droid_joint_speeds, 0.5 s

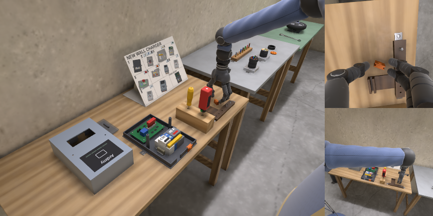R joints 83 67 -121 63 -57 14 -79, 650 -854 44, -4 1 -100, -98 18 5, 48, tips 0 -36 177, 15 34 178, -15 35 178. Torso joints 924. Base. Camera 202 212 790, 50 -63 -60, -77 -63 2

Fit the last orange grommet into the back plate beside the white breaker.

[-0.04, -0.02, 0.00, -0.02, 0.03, 0.00, 0.02, 0.69, 0.000, 0.000, 0.000, 0.000, 0.000, 0.000, 0.000, 0.000, 0.000, 0.000, 0.000, 0.000, 0.000]
